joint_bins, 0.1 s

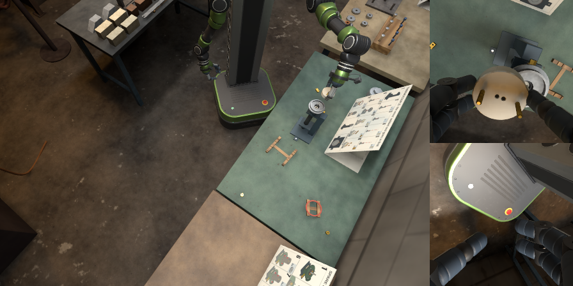R joints 101 -5 30 40 -40 95, 100 -253 645, -4 54 -84, -72 57 40, 29, tips 0 -24 145, 12 23 147, -12 23 146. L joints 0 16 90 22 -73 147, 620 178 1053, -1 0 -100, 83 -55 -1, 50, tips 0 33 145, 12 -34 146, -12 -34 146. Torso joints 822. Base. Camera 1198 -442 2042, -40 6 -92, 18 98 -2

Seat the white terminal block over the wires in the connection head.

128 128 128 128 128 128 58 128 128 128 128 128 128 128 128 128 127 130 123 130 130 127 71 128 128 128 128 128 128 128 128 128 128 128 128 128
